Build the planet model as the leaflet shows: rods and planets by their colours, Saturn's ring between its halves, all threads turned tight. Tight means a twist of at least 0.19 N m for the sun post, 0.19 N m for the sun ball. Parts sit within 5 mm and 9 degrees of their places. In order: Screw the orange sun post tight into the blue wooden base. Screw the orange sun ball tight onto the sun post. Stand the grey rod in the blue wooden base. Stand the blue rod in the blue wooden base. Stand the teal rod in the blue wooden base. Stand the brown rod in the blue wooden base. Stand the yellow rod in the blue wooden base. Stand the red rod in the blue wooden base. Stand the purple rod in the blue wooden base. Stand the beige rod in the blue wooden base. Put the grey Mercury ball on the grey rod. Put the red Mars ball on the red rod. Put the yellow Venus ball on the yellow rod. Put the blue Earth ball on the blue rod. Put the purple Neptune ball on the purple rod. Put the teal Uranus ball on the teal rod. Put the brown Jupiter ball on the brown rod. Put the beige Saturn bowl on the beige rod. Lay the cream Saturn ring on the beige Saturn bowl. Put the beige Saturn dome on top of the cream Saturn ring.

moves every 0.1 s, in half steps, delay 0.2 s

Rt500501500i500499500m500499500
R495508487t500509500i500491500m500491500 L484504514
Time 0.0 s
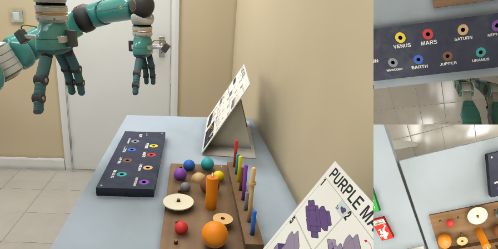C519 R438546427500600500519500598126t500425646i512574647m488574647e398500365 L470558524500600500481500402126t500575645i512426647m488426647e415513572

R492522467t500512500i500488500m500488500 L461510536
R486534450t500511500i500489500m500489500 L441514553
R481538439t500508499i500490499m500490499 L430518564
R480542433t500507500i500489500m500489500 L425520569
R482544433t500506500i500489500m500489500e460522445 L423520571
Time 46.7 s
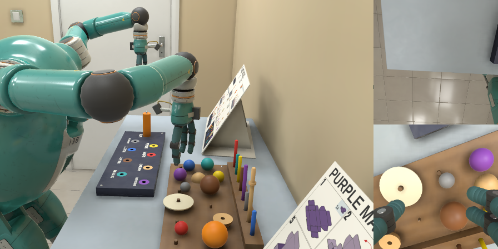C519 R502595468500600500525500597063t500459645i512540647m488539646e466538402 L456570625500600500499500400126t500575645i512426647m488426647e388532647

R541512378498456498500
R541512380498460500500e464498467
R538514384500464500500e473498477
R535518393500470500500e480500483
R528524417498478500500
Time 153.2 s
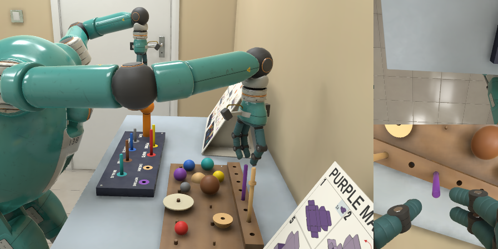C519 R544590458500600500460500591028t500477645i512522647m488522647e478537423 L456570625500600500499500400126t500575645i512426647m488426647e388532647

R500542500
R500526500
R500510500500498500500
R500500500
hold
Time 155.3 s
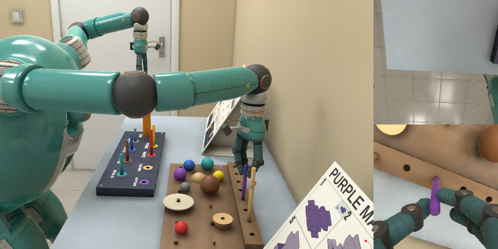C519 R544599458500600500459500591009t500490646i512509647m488522647e478541423 L456570625500600500499500400126t500575645i512426647m488426647e388532647

R500456500
R496446502
R471450511500502500500
R441462519500504500500
R414478526500506500500e469480442
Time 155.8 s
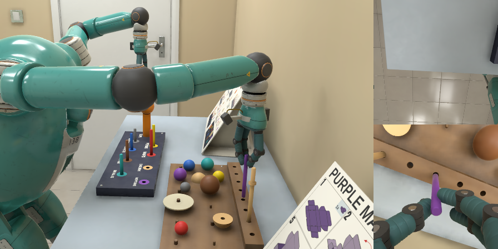C519 R543589458500600500459500591008t500491646i512510647m488522647e477536421 L456570625500600500499500400126t500575645i512426647m488426647e388532647

R397488532500508500500
R389494537500508500500
R389498537500508500500
R389498537500510502500
R389498537502510502500e483488478
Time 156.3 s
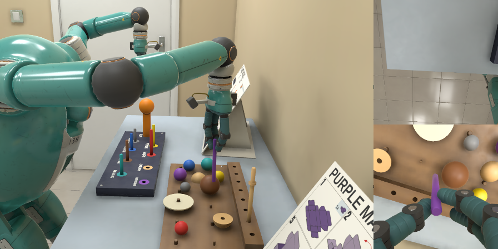C519 R521585465501600499464501593008t500491646i512510647m488522647e471533410 L456570625500600500499500400126t500575645i512426647m488426647e388532647

R389502537502510502500e486486484
R391504537500510502500
R397510536500508500500
R407520533502506500500
R435530522502504502500
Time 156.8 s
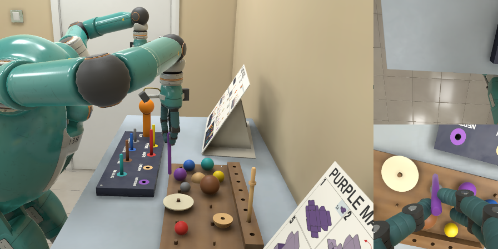C519 R491584475501600499472501596008t500491646i512510647m488522647e466531404 L456570625500600500499500400126t500575645i512426647m488426647e388532647

R462536514
R485524506500502502500
R496508502
hold
hold
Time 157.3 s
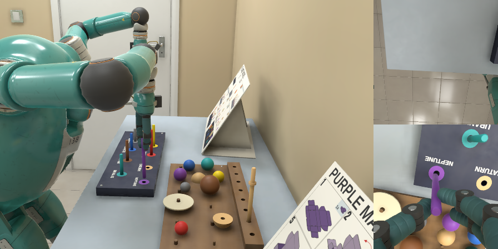C519 R475591480501600500476500597008t500491646i512510647m488522647e468533405 L456570625500600500499500400126t500575645i512426647m488426647e388532647

R502504500502500500500
R502508500502500502500
R500510498502500502500
R500510500
R500510500502500500500
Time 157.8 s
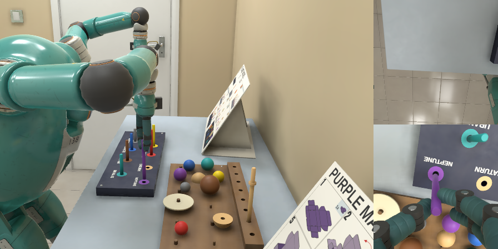C519 R475592480499600501476499597008t500491646i512510647m488522647e467534405 L456570625500600500499500400126t500575645i512426647m488426647e388532647

R500512500
R500512498
R500510500
R500510500
R500512500
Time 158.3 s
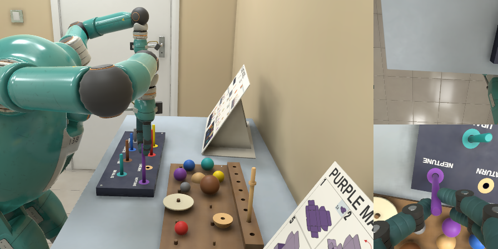C519 R475595480499600502476498597008t500491646i512510647m488522647e467536404 L456570625500600500499500400126t500575645i512426647m488426647e388532647

R500512500
R500510500
R500510500
R500512500
Re500498500
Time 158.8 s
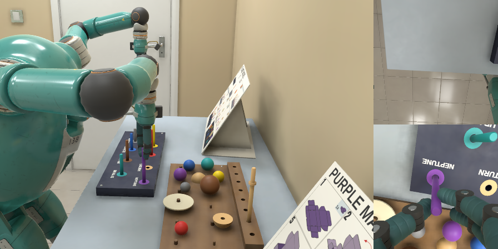C519 R475598480499600502476498597008t500491646i512510647m488522647e468538404 L456570625500600500499500400126t500575645i512426647m488426647e388532647

R500504500
hold
hold
Rt500500499i500497499
Rt500500499i500499500
Rt500499500i500501500m500501500
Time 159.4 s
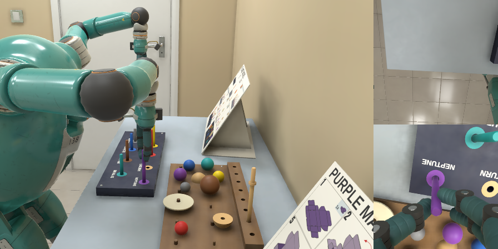C519 R475599480499600502476498597008t500491646i512510647m488522647e468538404 L456570625500600500499500400126t500575645i512426647m488426647e388532647

R500498500t500499500i500502500m500503500
R500488500t500497500i500503500m500504500
R500474500t500496500i500504500m500505500
R500456500t500488500i500511500m500507500
R502444496t500490500i500509500m500504500
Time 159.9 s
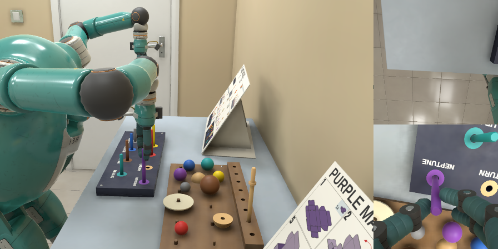C519 R475598480499600502476498597014t500487646i512512647m488525647e468537404 L456570625500600500499500400126t500575645i512426647m488426647e388532647

R526446481500498500500m500500499
R555456460500496500500m500496500
R584468442500494500500m500494500
R597476431498494500500m500494501e481496477
R604480426498492500500m500496500e486496484
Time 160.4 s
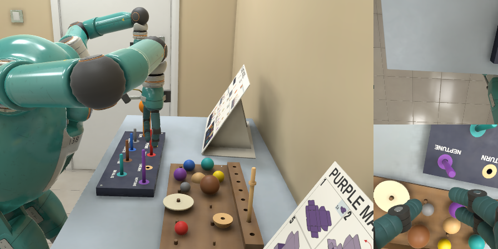C519 R486584472499600502473498596030t500477646i512522647m488526647e463531400 L456570625500600500499500400126t500575645i512426647m488426647e388532647

R604482426498490500500e495494495
R604484426498490500500
R605484428498490498500
R605486428498490498500
R603486428500492498500
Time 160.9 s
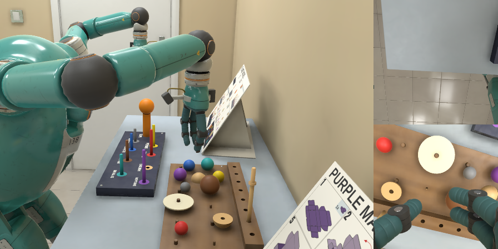C519 R512580455499600501467499594028t500477646i512522647m488523647e462531399 L456570625500600500499500400126t500575645i512426647m488426647e388532647

R601488432500492498500
R594494437498492498500
R574506451
R552514466
R528512483498498498500
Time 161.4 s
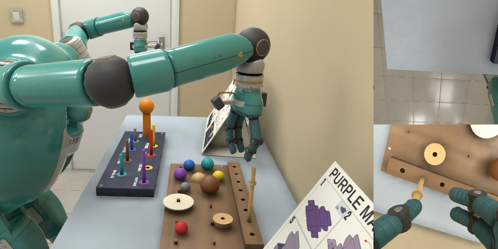C519 R540578435499600501460499592028t500477646i512522647m488522647e470532410 L456570625500600500499500400126t500575645i512426647m488426647e388532647

hold
hold
hold
R502522500
R504542498e500512496
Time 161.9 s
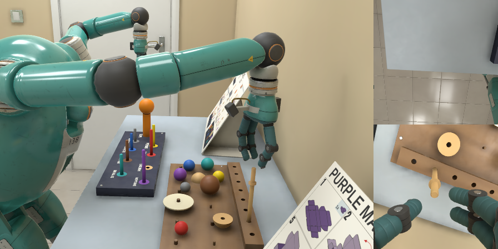C519 R543579433500600500459500591028t500477646i512522647m488522647e472533412 L456570625500600500499500400126t500575645i512426647m488426647e388532647

R502548498
R502540500
R500526500
hold
hold
